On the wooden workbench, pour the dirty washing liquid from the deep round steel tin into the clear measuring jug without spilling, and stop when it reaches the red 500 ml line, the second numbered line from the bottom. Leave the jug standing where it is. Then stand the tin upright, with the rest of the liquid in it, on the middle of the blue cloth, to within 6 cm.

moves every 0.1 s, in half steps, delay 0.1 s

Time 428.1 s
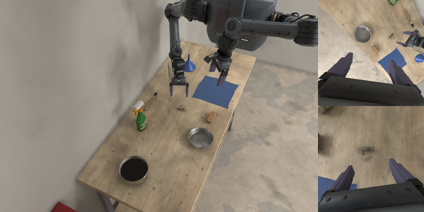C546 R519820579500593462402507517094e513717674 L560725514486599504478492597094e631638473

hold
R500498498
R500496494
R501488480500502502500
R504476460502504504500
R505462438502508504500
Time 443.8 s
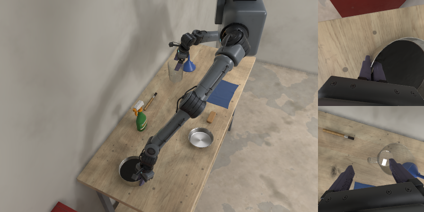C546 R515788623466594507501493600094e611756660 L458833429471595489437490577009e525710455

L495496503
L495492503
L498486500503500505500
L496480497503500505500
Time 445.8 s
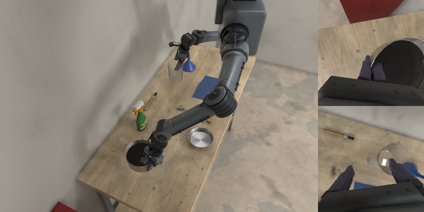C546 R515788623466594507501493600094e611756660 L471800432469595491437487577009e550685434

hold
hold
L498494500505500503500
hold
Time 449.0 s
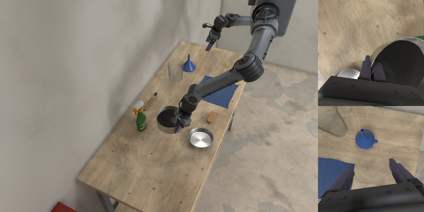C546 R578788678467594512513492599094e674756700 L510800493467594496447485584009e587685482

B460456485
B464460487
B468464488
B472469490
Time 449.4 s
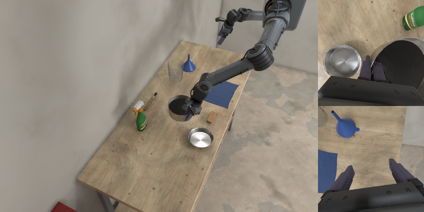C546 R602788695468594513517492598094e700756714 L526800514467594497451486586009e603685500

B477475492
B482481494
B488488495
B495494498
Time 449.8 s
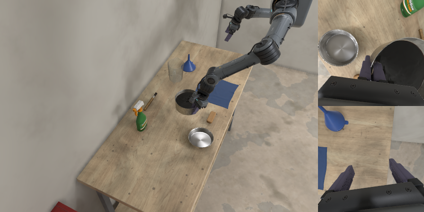C546 R615788704468594514520492598094e716756722 L535800524467594498453486587009e613685510

hold
hold
hold
hold
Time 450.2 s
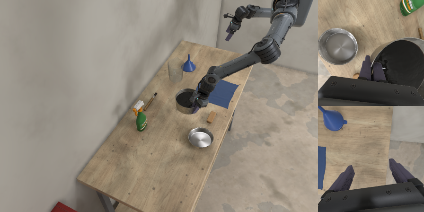C546 R616788705468594514520492598094e717756723 L536800525467594498453485587009e614685511

hold
L500494500
hold
hold
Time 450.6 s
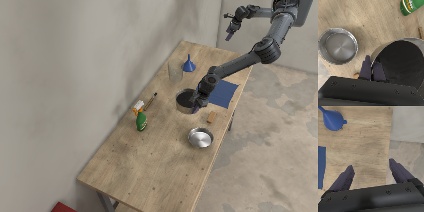C546 R616788705468594514520492598094e717756723 L536800525467594498453485587009e614685511

L498494500
hold
hold
hold
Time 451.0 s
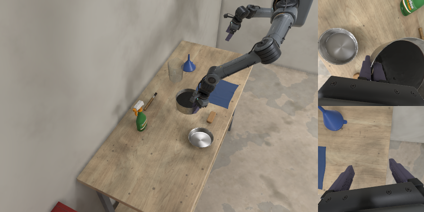C546 R616788705468594514520492598094e717756723 L536800525467594498453485587009e614685511

hold
hold
hold
hold
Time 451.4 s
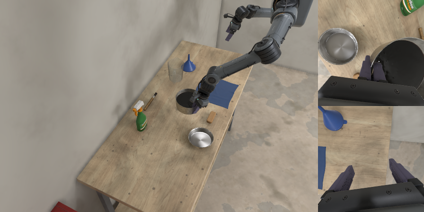C546 R616788705468594514520492598094e717756723 L536800525467594498453485587009e614685511

hold
hold
hold
hold
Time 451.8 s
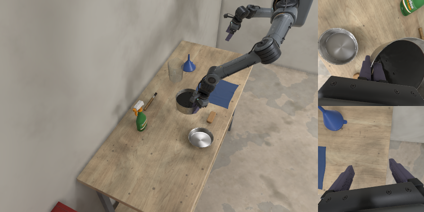C546 R616788705468594514520492598094e717756723 L536800525467594498453485587009e614685511

hold
hold
hold
hold
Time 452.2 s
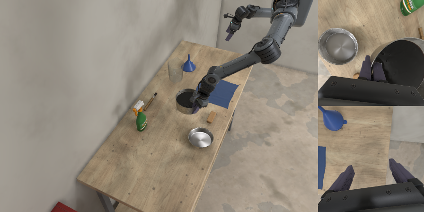C546 R616788705468594514520492598094e717756723 L536800525467594498453485587009e614685511

hold
hold
hold
hold
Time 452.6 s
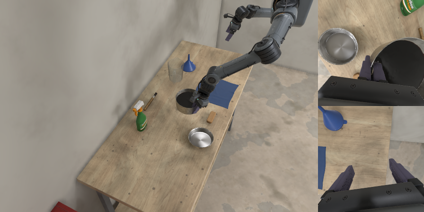C546 R616788705468594514520492598094e717756723 L536800525467594498453485587009e614685511

hold
hold
hold
hold
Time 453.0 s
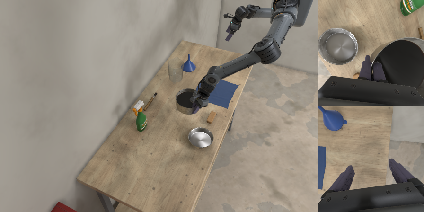C546 R616788705468594514520492598094e717756723 L536800525467594498453485587009e614685511

hold
L498492500
L498490500502500500500
L498488502
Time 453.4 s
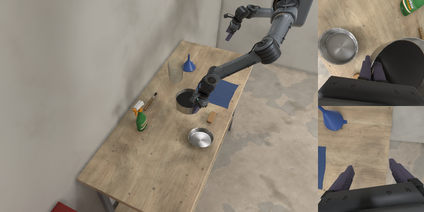C546 R616788705468594514520492598094e717756723 L536799525467594498453486587009e614685511

L494486510500504500500
L492484518498506498500
L484482534498510498500
L478482548500512500500
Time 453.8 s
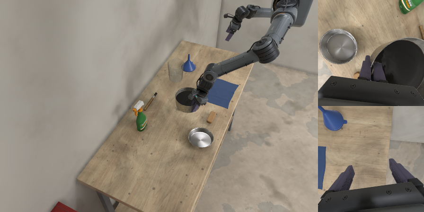C546 R616788705468594514520492598094e717756723 L535798528469595495456490589009e613685512

L472482566502516500500
L468484576502520500500
L464484582504520502500
L464484582504520502500
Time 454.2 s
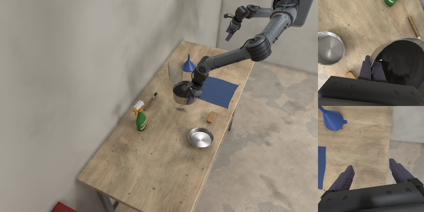C546 R616788705468594514520492598094e717756723 L529795542470595497468493595009e606686517

L466484580504520502500
L466486580506520502500
L466488580506520502500e456498542
L466488580504518502500e456498546
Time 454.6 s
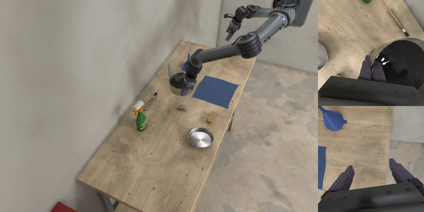C546 R616788705468594514520492598094e717756723 L521793560470595502483493598009e597687525

L466486582504518502500
L470490580504520500500
L468492580504520500500
L466492580504518500500
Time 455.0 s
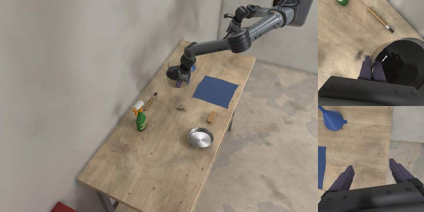C546 R616788705468594514520492598094e717755723 L514792578470595506498493600009e588687536

L468494580504518500500
L470492578502518502500
L472492572502518502500
L474492564502516500500
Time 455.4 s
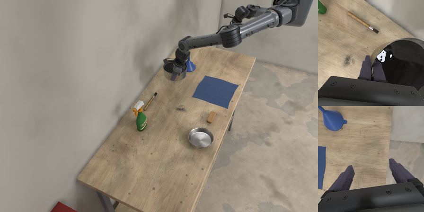C546 R616788705468594514520492598094e717755723 L507792595471595508512495599009e580689549

L478490548500512500500
L484488536498508500500
L490486520496506500500
L494484510496502500500
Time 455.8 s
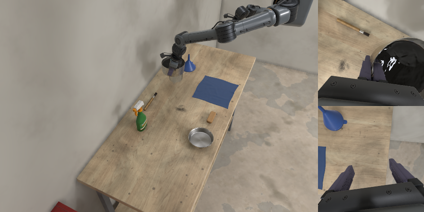C546 R616788705468594514520492598094e717755723 L503791605471596507521499598009e576689561

L498486502498500500500
L498488500500500500500
L498490500500500500500
hold
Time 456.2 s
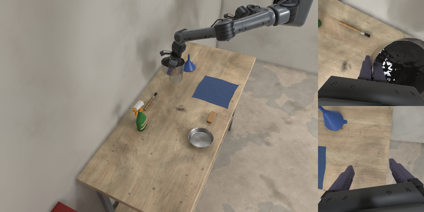C546 R616788705468594514520492598094e717755723 L502790605470596502521504598009e575688564

L500494500
hold
hold
hold
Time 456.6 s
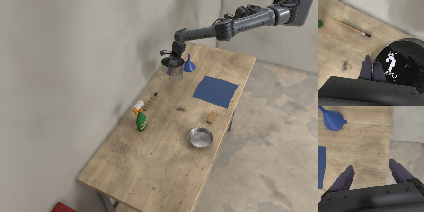C546 R616788705468594514520492598094e717755723 L502790605470595502521505598009e575688564

hold
hold
hold
hold
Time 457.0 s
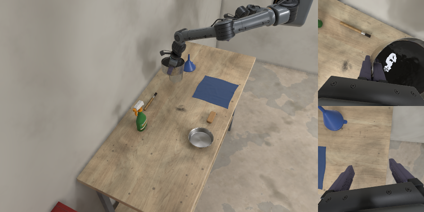C546 R616788705468594514520492598094e717755723 L502790605470595502521505598009e575688564

hold
hold
hold
hold
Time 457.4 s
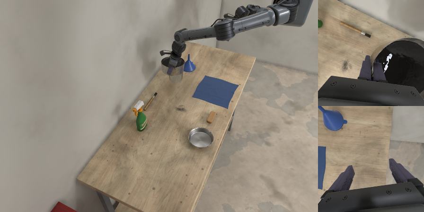C546 R616788705468594514520492598094e717755723 L502790605470595502521505598009e575688564

hold
hold
hold
hold
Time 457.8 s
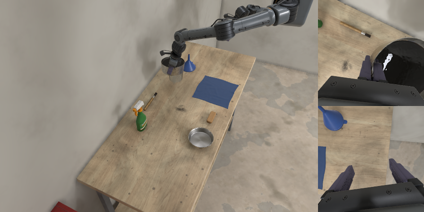C546 R616788705468594514520492598094e717755723 L502790605470595502521505598009e575688564

hold
hold
hold
hold
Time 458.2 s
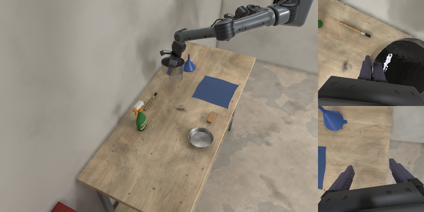C546 R616788705468594514520492598094e717755723 L502790605470595502521505598009e575688564

L500492502502500500500
L500490502
L498488502500502500500
L496486500498500500500
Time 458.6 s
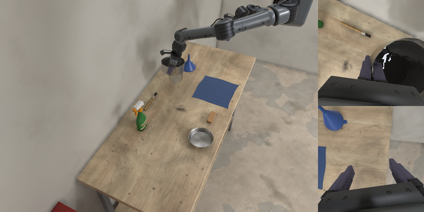C546 R616788705468594514520492598094e717755723 L503789605470595500521507597009e575688564

L498486502496500500500
L500486502496500500500
L498486502498500500500
L498486502498500500500
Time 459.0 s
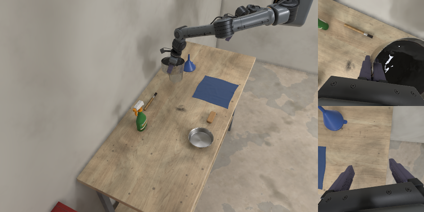C546 R616788705468594514520492598094e717755723 L502787605469595495522513597009e574687567

L498488500498500500500
L500490502500500500500
L500488502500500500500
L500488502500500500500
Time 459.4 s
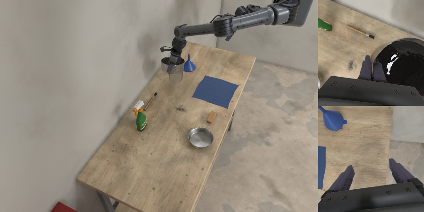C546 R616788705468594514520492598094e717755723 L502786605468594491522517596009e573686569

L498488502500500500500
L498488502500500500500
L498488502500500500500
L500490500500500500500
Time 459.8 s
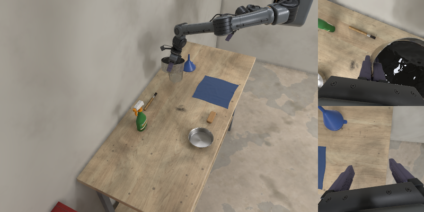C546 R616788705468594514520492598094e717755723 L502785605467594487522521595009e573685570

L500490500500500500500
L500488502500500500500
L498488502500500500500
L498490502500500500500
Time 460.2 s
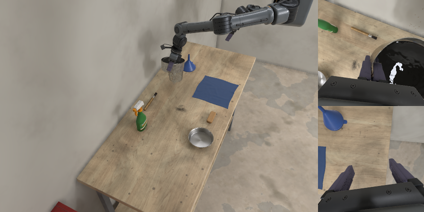C546 R616788705468594514520492598094e717755723 L502783605467593484521524595009e573684571

L500490500500500500500
L500490500500500500500
L500490502500500500500
L500488502500500500500
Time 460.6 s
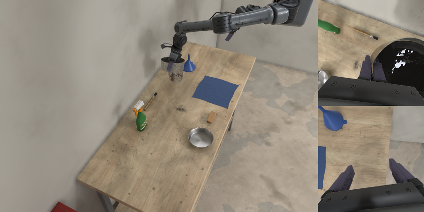C546 R616788705468594514520492598094e717755723 L502782605466592481521527594009e573684573

L500488502500500500500
L498490502500500500500
L498490504500500500500
L500490504500500500500
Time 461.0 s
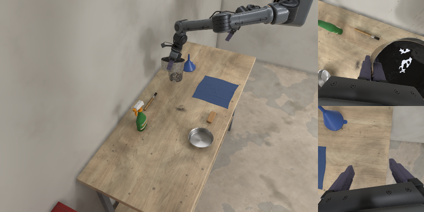C546 R616788705468594514520492598094e717755723 L502781605465591478521530593009e572683574

L500488502500500500500
L500490500498500500500
L498490502
L500490502500500500500
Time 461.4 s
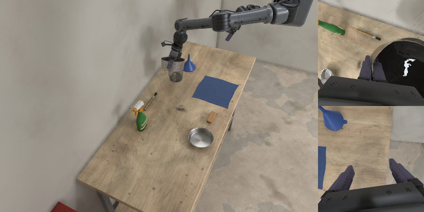C546 R616788705468594514520492598094e717755723 L502780605464590475521534592009e572683576

L500488502498500500500
L500490502498500500500
L500492504498500500500
L500490502498500500500
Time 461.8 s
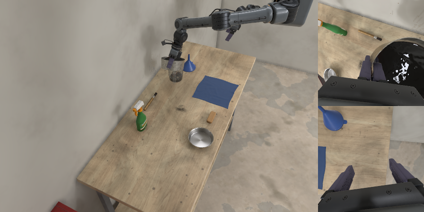C546 R616788705468594514520492598094e717755723 L502779606464589472521537590009e572682578

L500490504498500500500
L500490504498500500500
L500490504498500500500
L500490502498500500500
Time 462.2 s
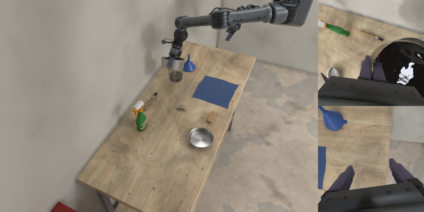C546 R616788705468594514520492598094e717755723 L502777606463587468520541589009e572682581

L500490502498500500500
L500490504498500502500
L498490504498500502500
L500490504496500500500
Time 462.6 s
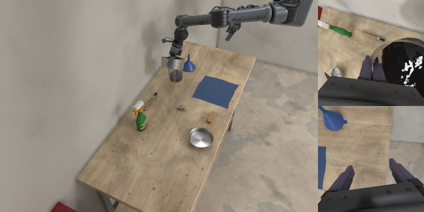C546 R616788705468594514520492598094e717755723 L502776607462585464520545587009e572682583

L500490504
L500492506498500500500
L500492506
L502494508498500500500
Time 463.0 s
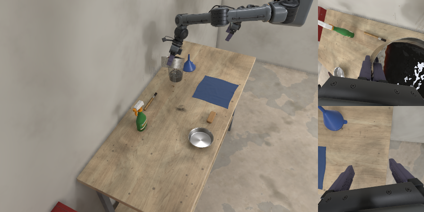C546 R616788705468594514520493598094e717755723 L502775607462584461520549585009e572682586

L500492506498500500500
L502494506498500500500
L500492506498500502500
L500494506498500502500
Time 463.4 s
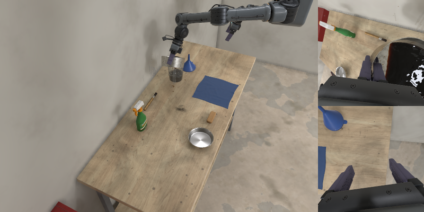C546 R616788705468594514520492598094e717755723 L503774608461582458519552584009e572682589

L500494506
hold
hold
hold
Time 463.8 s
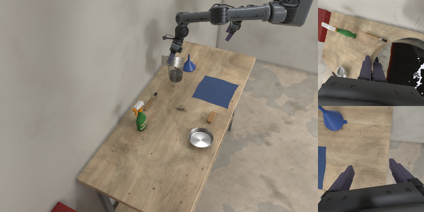C546 R616788705468594514520492598094e717755723 L503773609460581457519553583009e572682591

hold
L500498502500500500500
hold
hold
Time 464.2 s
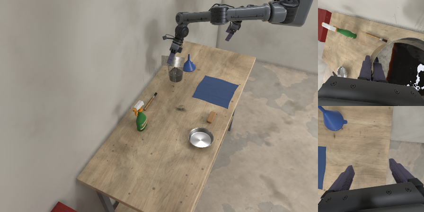C546 R616788705468594514520493598094e717755723 L503773609460581457519554582009e572682591

L500496502
L502496506
L502498508
L500498508
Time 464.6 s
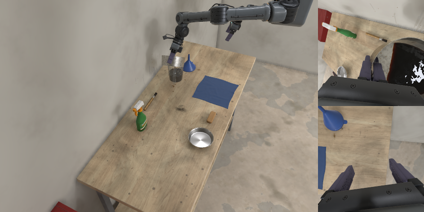C546 R616788705468594514520493598094e717755723 L503773610460581457519554582009e572682591

L500498506
L500498506
L502498506
hold
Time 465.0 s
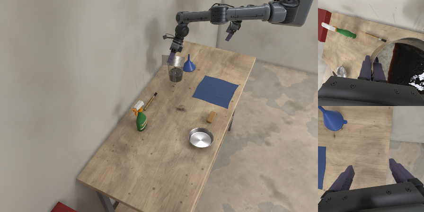C546 R616788705468594514520492598094e717755723 L503773611460581457519554582009e572682592

hold
hold
hold
hold
